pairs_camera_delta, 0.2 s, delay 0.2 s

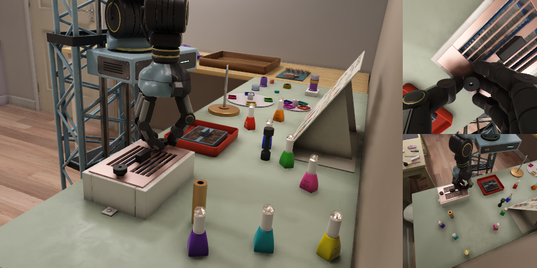R -89 7 834, -7 93 35, -95 5 -32, 22, tips 0 -21 175, 30 14 176, 0 24 178, -30 16 176. Camera 407, 6 -93 -36

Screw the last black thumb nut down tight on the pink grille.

position x=-1 y=+1 z=-2 rotation rx=-2.3 ry=+45.9 rz=+17.8 grip=-15 thumb thumb_x=+0 thumb_y=+9 thumb_z=-4 index index_x=+0 index_y=+1 index_z=+0 middle middle_x=+0 middle_y=-11 middle_z=-3 ring ring_x=+0 ring_y=+0 ring_z=+0
